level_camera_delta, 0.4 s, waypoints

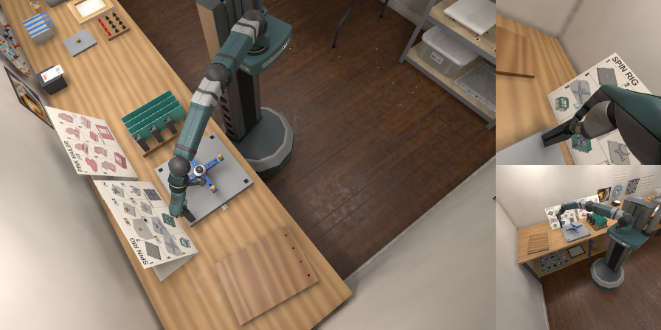R -348 1148 330, 0 100 0, -40 0 -92, 0, tips 13 40 124, 17 50 125, 7 44 68. Base. Camera 2100, -7 90 42, 100 8 0

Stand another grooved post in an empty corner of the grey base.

R500467501500500500513t502487501i498517501m499500507
